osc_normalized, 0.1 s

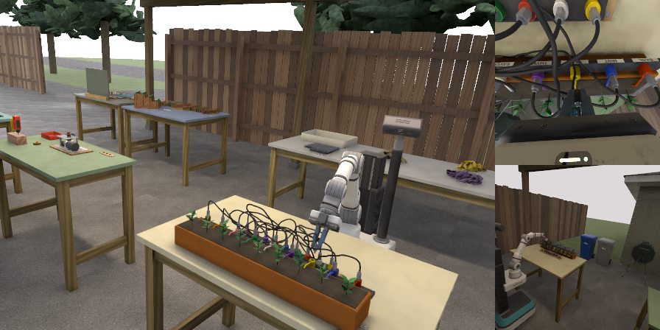R 759 181 158, 60 8 -80, -12 99 0, 12. Base. Camera 1868 740 816, -74 -61 -29, -65 76 6

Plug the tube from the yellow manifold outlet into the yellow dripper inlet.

[0.010, -0.001, -0.023, 0.001, -0.015, 0.000, 0.99, 0.000, 0.000, 0.000]
